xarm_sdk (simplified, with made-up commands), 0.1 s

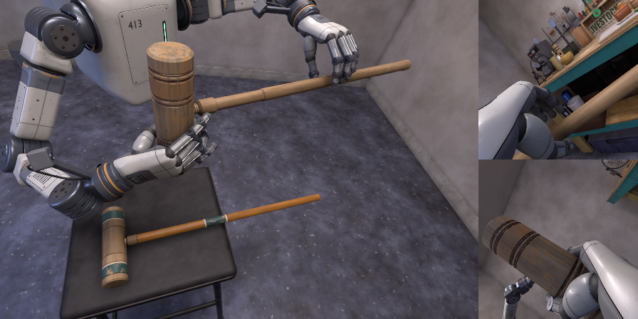R 393 -138 967, -28 90 32, 95 22 22, 35, tips 15 27 122, 21 95 127, 3 59 125, -12 74 122, -29 103 103. L 512 158 991, 55 -18 -82, -77 28 -57, 41, tips 15 -19 124, 21 -74 125, 4 -75 125, -13 -75 122, -28 -76 109. Camera 671 -355 1245, -38 56 -73, 75 66 12
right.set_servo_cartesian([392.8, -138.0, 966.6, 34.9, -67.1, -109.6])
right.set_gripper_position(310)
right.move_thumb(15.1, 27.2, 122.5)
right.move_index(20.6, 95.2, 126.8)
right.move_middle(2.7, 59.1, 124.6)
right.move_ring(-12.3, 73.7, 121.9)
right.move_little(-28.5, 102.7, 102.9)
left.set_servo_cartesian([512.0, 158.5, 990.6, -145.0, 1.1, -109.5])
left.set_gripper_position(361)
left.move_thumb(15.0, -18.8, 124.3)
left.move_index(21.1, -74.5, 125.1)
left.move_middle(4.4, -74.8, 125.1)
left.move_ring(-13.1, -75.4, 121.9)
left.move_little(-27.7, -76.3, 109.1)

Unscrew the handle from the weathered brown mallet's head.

right.set_servo_cartesian([392.3, -137.7, 968.0, 35.3, -66.4, -109.9])
right.set_gripper_position(177)
right.move_thumb(13.8, 44.1, 118.1)
right.move_index(21.6, 87.9, 127.9)
right.move_middle(4.7, 49.1, 119.6)
right.move_ring(-12.2, 73.8, 121.9)
right.move_little(-28.4, 102.8, 102.8)
left.set_servo_cartesian([512.1, 159.0, 991.4, -135.3, 1.2, -109.4])
left.set_gripper_position(358)
left.move_thumb(15.0, -18.6, 124.4)
left.move_index(21.0, -74.9, 125.4)
left.move_ring(-13.1, -76.0, 121.2)
left.move_little(-28.5, -76.8, 109.0)
